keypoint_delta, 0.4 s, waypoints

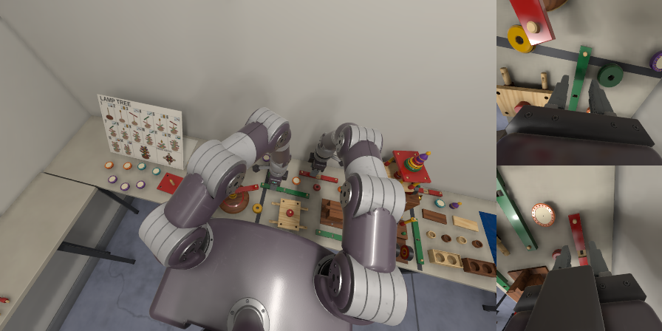R 310 858 473, 0 100 0, 25 0 97, 37. L 118 859 404, 0 100 0, 24 0 97, 40. Base. Camera 916, 0 86 50, 100 0 0

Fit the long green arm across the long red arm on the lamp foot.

R499500500 L500542500500500500499500501 B500500500
